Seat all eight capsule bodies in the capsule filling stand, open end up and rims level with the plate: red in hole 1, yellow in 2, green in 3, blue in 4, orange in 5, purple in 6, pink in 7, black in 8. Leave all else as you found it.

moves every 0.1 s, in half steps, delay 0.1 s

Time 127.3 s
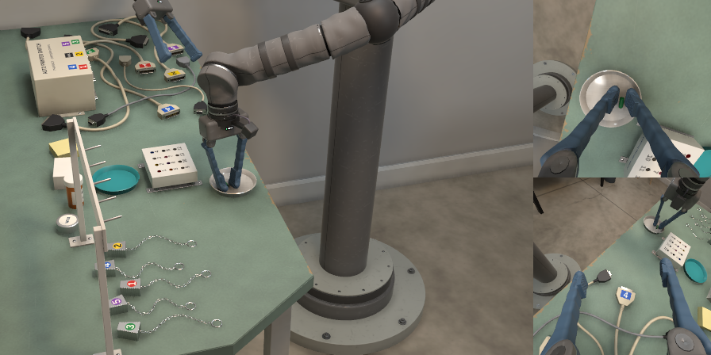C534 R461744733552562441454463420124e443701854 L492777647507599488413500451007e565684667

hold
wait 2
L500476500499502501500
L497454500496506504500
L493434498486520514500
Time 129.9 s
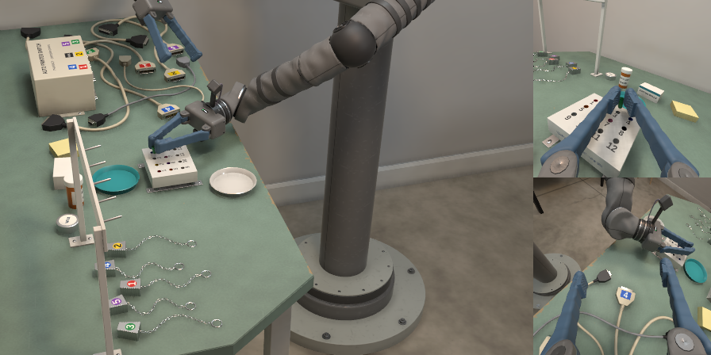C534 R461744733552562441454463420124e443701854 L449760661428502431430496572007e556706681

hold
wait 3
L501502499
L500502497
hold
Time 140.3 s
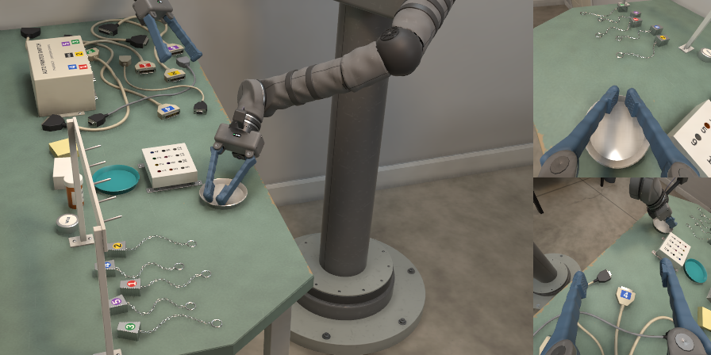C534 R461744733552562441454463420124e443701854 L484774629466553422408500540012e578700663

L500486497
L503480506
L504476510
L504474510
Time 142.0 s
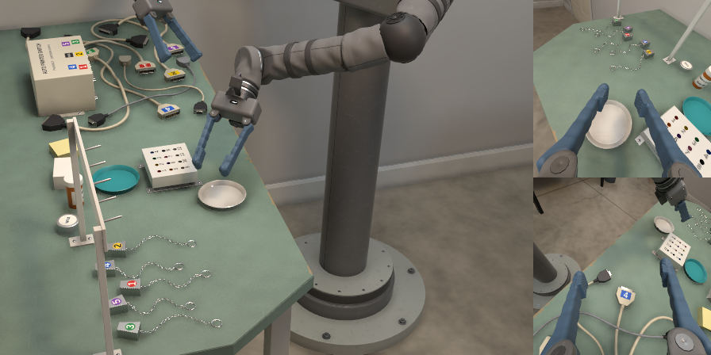C534 R461744733552562441454463420124e443701854 L481755637466554423408499540058e576689661

L460474588503500497540
L460482586504500499534
L466492574504500499500
L473496559
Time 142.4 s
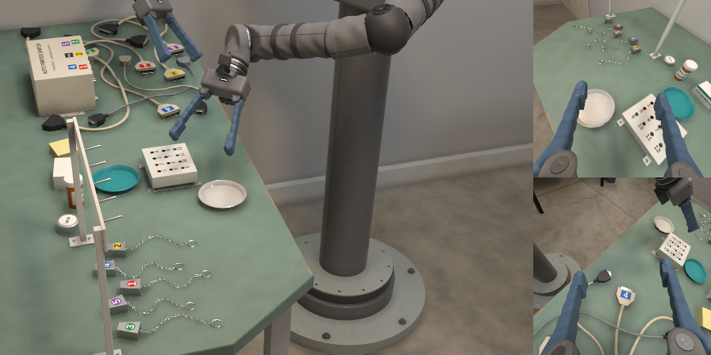C534 R461744733552562441454463420124e443701854 L474750652466557425409499540124e568689666

L484498538
hold
hold
hold
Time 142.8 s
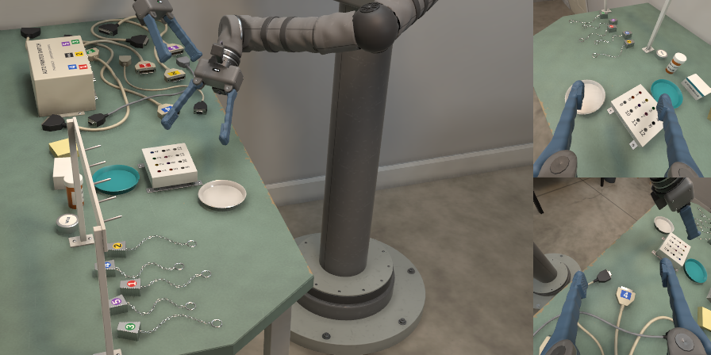C534 R461744733552562441454463420124e443701854 L472750657467557425408500540124e565690668

hold
hold
hold
hold
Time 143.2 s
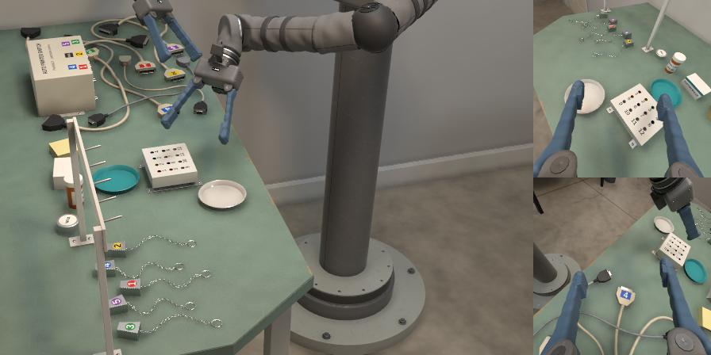C534 R461744733552562441454463420124e443701854 L472750657467557425409499540124e565690668

hold
hold
hold
hold
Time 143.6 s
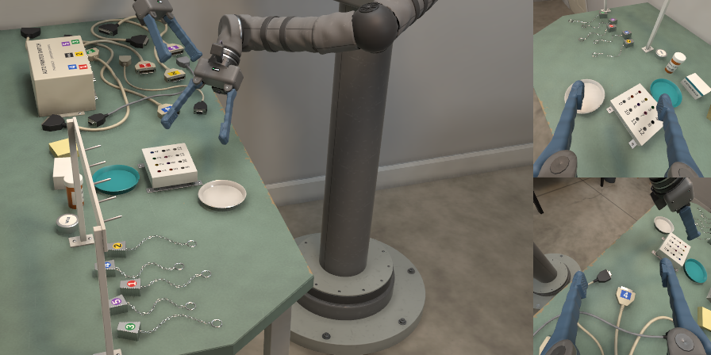C534 R461744733552562441454463420124e443701854 L472750657467557425409499540124e565690668

done
